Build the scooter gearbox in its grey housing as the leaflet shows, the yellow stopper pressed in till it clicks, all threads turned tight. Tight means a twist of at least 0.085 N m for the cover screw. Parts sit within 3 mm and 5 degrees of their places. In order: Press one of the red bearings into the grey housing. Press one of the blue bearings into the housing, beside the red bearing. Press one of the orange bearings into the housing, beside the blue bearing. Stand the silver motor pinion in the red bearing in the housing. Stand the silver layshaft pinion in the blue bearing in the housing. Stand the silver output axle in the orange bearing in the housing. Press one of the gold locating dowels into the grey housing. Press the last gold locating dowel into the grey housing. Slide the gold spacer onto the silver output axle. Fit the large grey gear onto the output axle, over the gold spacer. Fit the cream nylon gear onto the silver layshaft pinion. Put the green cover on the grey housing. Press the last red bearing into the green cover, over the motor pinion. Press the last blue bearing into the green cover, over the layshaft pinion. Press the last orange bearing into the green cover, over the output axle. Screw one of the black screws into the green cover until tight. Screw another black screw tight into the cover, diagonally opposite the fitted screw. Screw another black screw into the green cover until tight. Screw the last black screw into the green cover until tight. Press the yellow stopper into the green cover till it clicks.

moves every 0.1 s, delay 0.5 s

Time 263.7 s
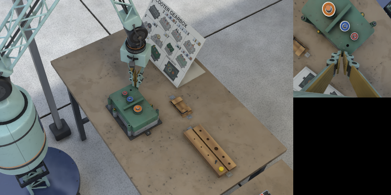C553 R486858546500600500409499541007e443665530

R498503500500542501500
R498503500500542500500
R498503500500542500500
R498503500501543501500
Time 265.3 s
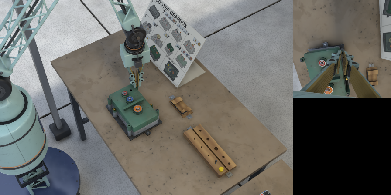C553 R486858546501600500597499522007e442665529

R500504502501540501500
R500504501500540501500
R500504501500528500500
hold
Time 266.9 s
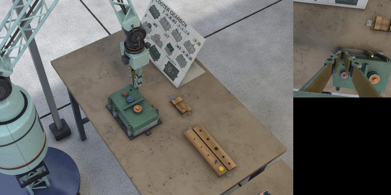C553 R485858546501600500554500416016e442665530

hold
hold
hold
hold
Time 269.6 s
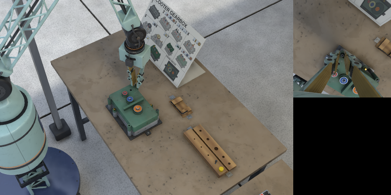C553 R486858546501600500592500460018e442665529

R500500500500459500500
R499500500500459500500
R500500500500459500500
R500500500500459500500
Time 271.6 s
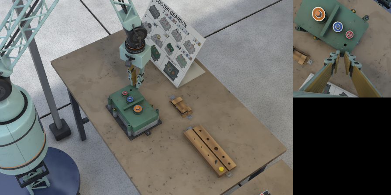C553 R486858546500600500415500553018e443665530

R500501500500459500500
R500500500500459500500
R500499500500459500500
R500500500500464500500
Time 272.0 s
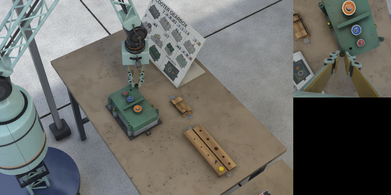C553 R486858546500600499401500486018e442665530

R500500500500479500500
hold
R500500500
R500500500500501500482
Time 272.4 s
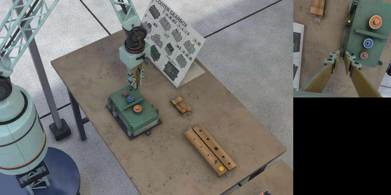C553 R485858546500600499422500437018e442665530

hold
hold
hold
hold
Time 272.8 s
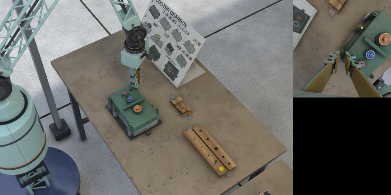C553 R486858546500600499455500411018e442665530

hold
R500500500500505500500
R500500500500520500500
R500500500500535500500
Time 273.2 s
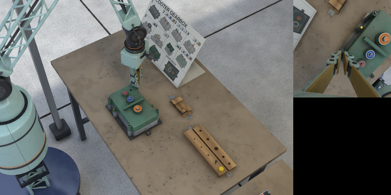C553 R486858546500600499454500411008e442665530

R500500500500541500500
R500500500500541500500
R500500499500541500500
R499500499500541500500
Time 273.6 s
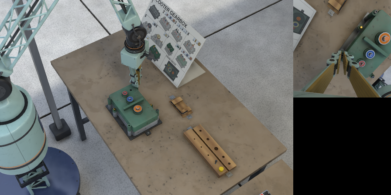C553 R486858546500600499452500412007e442665530

R499500499500541500500
R499500499500542500500
R499500499500541500500
R499500499499541500500
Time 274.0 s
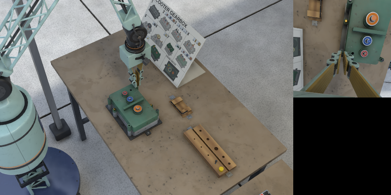C553 R486858546500600499413500451007e442665530

R499500499499541501500
R498500499500541501500
R498500499501541500500
R498500499499542500500
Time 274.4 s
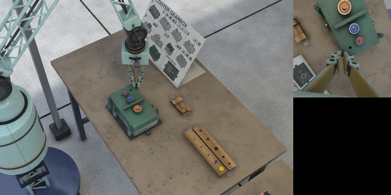C553 R486858546500600500401500511007e443665530

R498501500499542501500
R498501500500541501500
R498501500501541500500
R498501500500541501500
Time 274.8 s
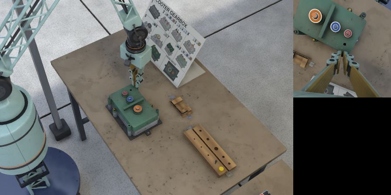C553 R486858546499600499420500561007e443665530

R498501500499541501500
R498501500500542501500
R498501501501542500500
R498501501501541501500
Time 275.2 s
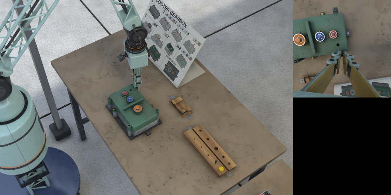C553 R486858546500600500478500598007e443665529

R498501501500541501500
R498501501500541501500
R498501501500541500500
R498501501501541500500
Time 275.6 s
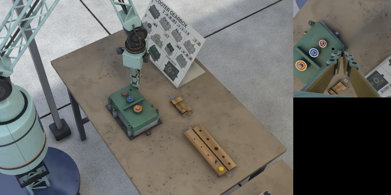C553 R486858546500600500531500595007e443665529

R499501502500541501500
R499501502500540501500
R499501502500539500500
R499501501501539499500
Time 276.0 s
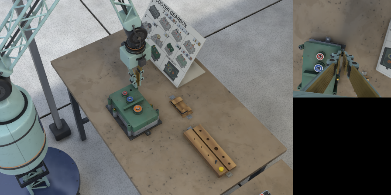C553 R486858546500600500581500559007e443665529

R499501501501540500500
R499501501501540500500
R500501501500540500500
R500501501500536500500
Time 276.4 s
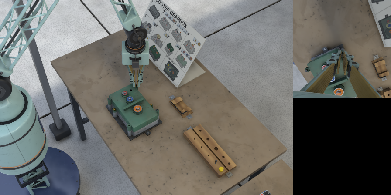C553 R486858546500600499600500494007e443665530

R500501501501521501500
R500501501501507500500
hold
hold
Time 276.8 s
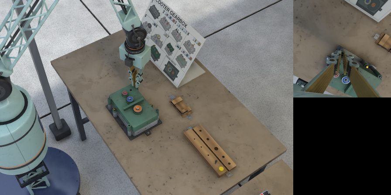C553 R486858546501600500579499439007e442665530

R500501501500500500510
hold
hold
hold
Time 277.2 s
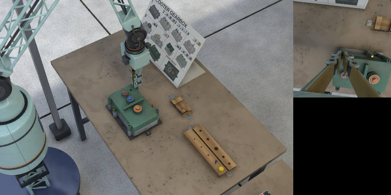C553 R486858546500600501554500416007e443665529

R500500500500495500500
R500500500500481500500
R500500500500467500500
R500500500500461500500
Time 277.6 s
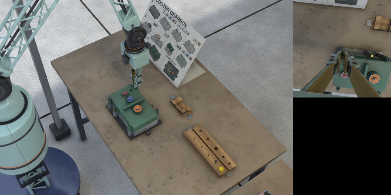C553 R486858546501600500554500416014e442665530

R500500500500460500500
R500500500500460500500
R500500500500460500500
R500500500500460500500
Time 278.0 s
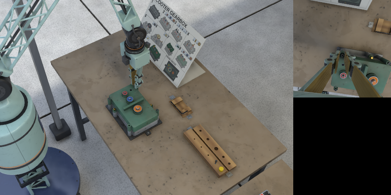C553 R485859546500600500563500423018e443665530

R500500500500460500500
R500500500500460501500
R500500500500459501500
R501500500500459500500
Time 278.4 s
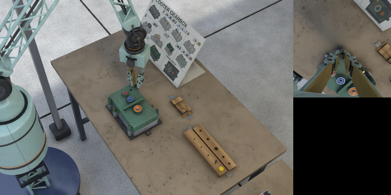C553 R485859546500600500596500471018e443665530

R500500500500459500500
R500500500500459500500
R500500500500459500500
R499500500500458500500
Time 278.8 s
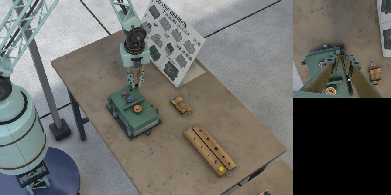C553 R485858546500600500595500530018e443665530

R499500500500458500500
R500500500500459500500
R500499500500459500500
R500500500500459501500
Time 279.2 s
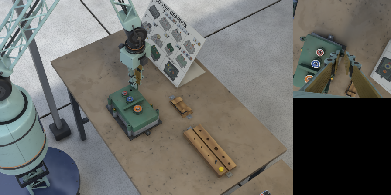C553 R486859546500600500560500580018e443665530

R500500500500459501500
R501500500500459500500
R500500500500459500500
R500500500500459500500
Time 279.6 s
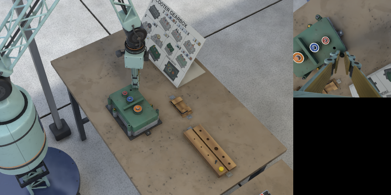C553 R485859546500600500503500600018e443665530

R500500500500459500500
R500500500500459500500
R500500500500458500500
R500500500500458500500
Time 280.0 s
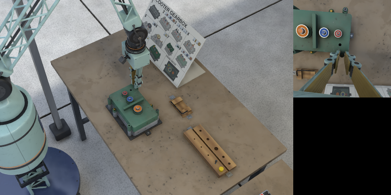C553 R486858546499600500444500583018e443665530

R500500500500459500500
R500500500500459500500
R500500500500459500500
R500500500500459500500
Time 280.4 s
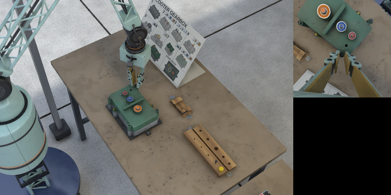C553 R486858546500600499407500536018e443665530

R500500500500459500500
R500500500500459500500
R500500500500461500500
R500500500500476500500
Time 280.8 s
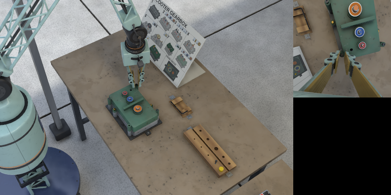C553 R486859546500600499403500474018e443665530

R500500500
R500500500500499500500
R501500500500500500482
R500500500
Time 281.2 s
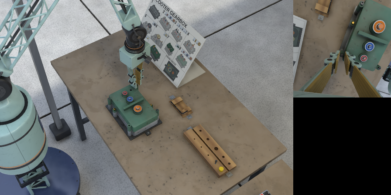C553 R485858546501600499436500423018e442665530

hold
hold
hold
hold
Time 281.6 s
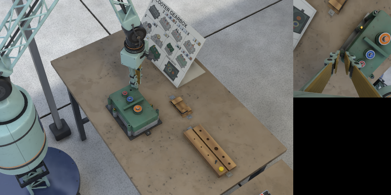C553 R485858546501600499454500411018e442665530

R500500500500503500500
R500500500500517500500
R500500500500533500500
R500500500500540500500
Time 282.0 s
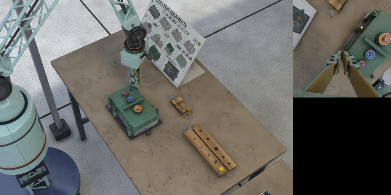C553 R486858546501600499455500411008e442665530

R500500500500541500500
R500500500500541500500
R499500499500541500500
R499500499500541500500
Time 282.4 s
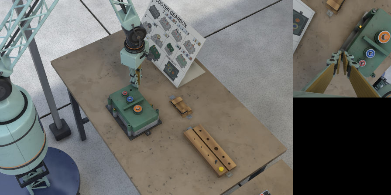C553 R486858546501600499446500416007e442665530

R499501499500542500500
R499501499500542500500
R499501499500541500500
R499501499500541500500
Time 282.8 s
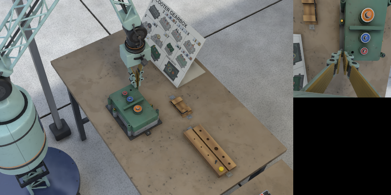C553 R486858546500600499407500463007e443665530

R498501500500541501500
R498501500500541501500
R498501500500541501500
R498501500499542501500
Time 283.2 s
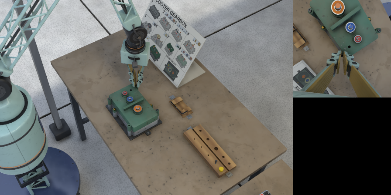C553 R486858546500600500403500524007e443665530

R498501500500542501500
R498501500500541500500
R498501500500541500500
R498501500500541501500
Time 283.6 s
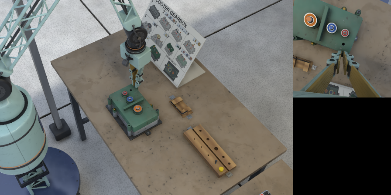C553 R486858546500600500434500575007e443665530

R498501500500541501500
R498501501501541501500
R498501501500541500500
R498501501500541500500
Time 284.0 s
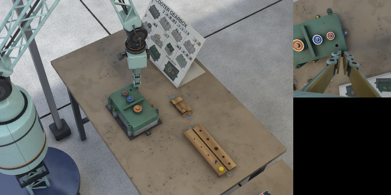C553 R486858546500600500491500600007e443665529

R498501501500542500500
R498501501500541501500
R499501501501541501500
R499501501501541501500
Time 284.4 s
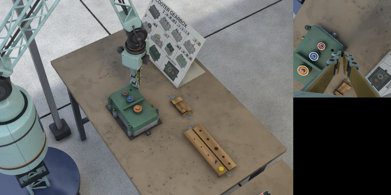C553 R486858546500600500550500587007e443665529

R499501501500540500500
R499501501499539500500
R499501502501539500500
R499501502502540500500
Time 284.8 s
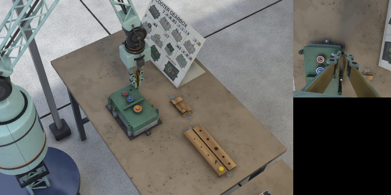C553 R486858546501600500591500541007e443665530

R499501501501540500500
R500501501499540500500
R500501501500538501500
R500501501501525501500
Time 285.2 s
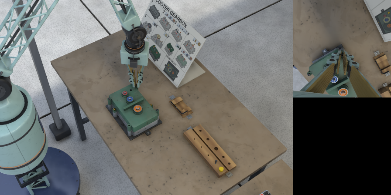C553 R486858546501600499598499482007e442665530

R500501501
R500501501500501499500
hold
hold
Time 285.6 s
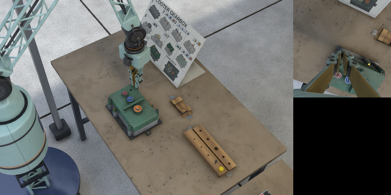C553 R486858546501600499571499430007e442665530

R500501501500499501510
hold
hold
hold
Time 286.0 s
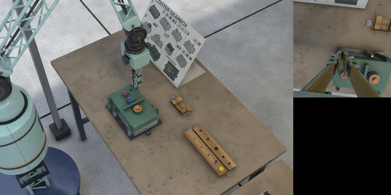C553 R486858546501600500554499416007e443665530

hold
hold
R500500500500498500500
R500500500500485500500
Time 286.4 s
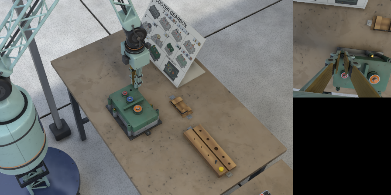C553 R486858546500600500554500416014e443665530

R500500500500469500500
R500500500500461500500
R500500500500460500500
R500500500501460500500
R500500500501460500500
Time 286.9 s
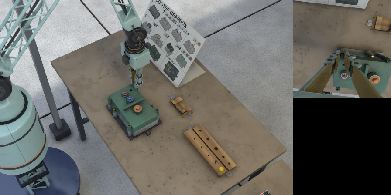C553 R486859546500600500554500416018e443665530

R500500500500461500500
R500500500500461500500
R500500500500460500500
R500500500500459500500
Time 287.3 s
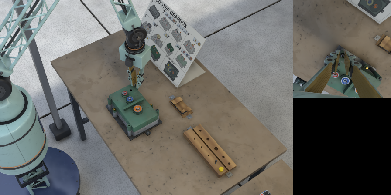C553 R486859546500600500589500454018e443665530

R500500501500458500500
R500500500500458500500
R500500499500459500500
R500500500500459500500
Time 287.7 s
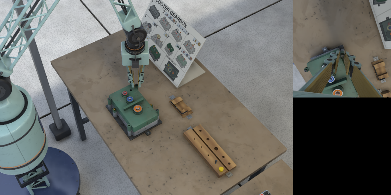C553 R485859546500600501599500512018e443665529

R500500500500459500500
R500500500500459500500
R500500500500459500500
R500500500500459500500
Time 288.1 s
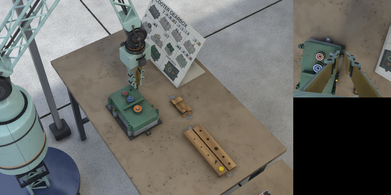C553 R486859546500600501574500568018e443665530

R500500500500458500500
R500500500500458500500
R500500500500459500500
R500500500500459500500
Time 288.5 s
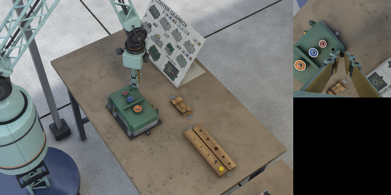C553 R486859546500600500521500598018e443666530

R500500500500459500500
R500500500500459500500
R500500500500458500500
R500500500500459500500
